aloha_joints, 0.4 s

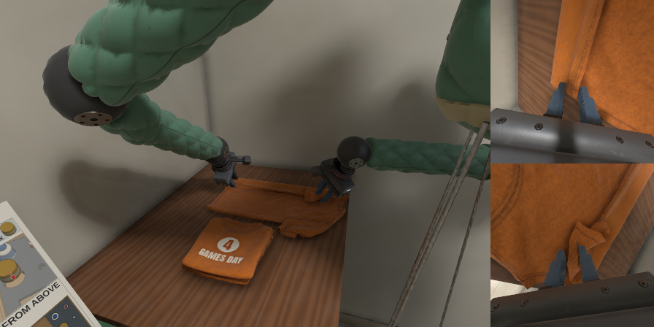R joints -7 29 -38 120 -8 -79 -32, 512 -157 40, 49 -10 -86, 85 -16 50, 22. L joints 63 26 -104 80 65 -23 -86, 812 -28 34, 30 -53 -79, -38 69 -61, 22. Torso joints 943. Base. Camera 26 562 501, 71 -59 -38, -65 -76 -4
[1.096, 0.459, -1.815, 1.392, 1.133, -0.409, -1.509, 0.20, -0.115, 0.510, -0.666, 2.098, -0.132, -1.375, -0.563, 0.20, 0.943, 0.000, 0.000, 0.000]

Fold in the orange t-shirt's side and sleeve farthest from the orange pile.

[1.099, 0.474, -1.814, 1.411, 1.132, -0.413, -1.508, 0.20, -0.121, 0.509, -0.669, 2.112, -0.138, -1.388, -0.561, 0.20, 0.943, 0.000, 0.000, 0.000]
